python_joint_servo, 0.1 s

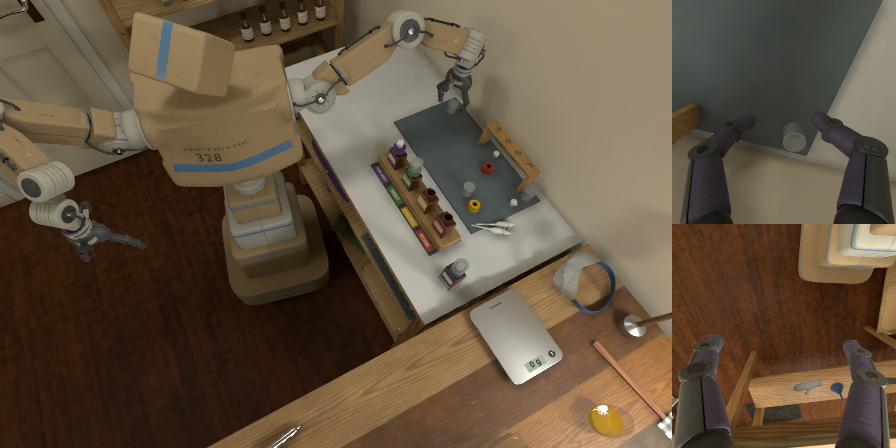R joints -14 140 23 126 -58 37 64, 301 -362 185, 0 0 -100, 0 100 0, 126, tips 0 -74 146, 0 74 147. L joints 30 121 -86 59 -54 51 77, -21 766 102, 2 -3 -100, -86 -51 0, 59, tips 0 38 146, 0 -38 147. Torso joints 476. Base. Camera 823 144 1145, -42 10 -90, 25 97 -1
right.servo_j([-0.237, 2.443, 0.410, 2.193, -1.006, 0.651, 1.125])
right.gripper.move(0.126)
right.move_thumb(0.000, -0.074, 0.146)
right.move_index(0.000, 0.074, 0.147)
left.servo_j([0.521, 2.110, -1.502, 1.034, -0.939, 0.891, 1.347])
left.gripper.move(0.059)
left.move_thumb(0.000, 0.038, 0.146)
left.move_index(0.000, -0.038, 0.147)
torso.move(0.476)
base.move(0.000, 0.000, 0.000)

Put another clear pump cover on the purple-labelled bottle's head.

right.servo_j([-0.238, 2.444, 0.410, 2.194, -1.006, 0.650, 1.126])
left.servo_j([0.544, 1.900, -1.781, 0.646, -0.769, 1.110, 1.296])
left.gripper.move(0.060)
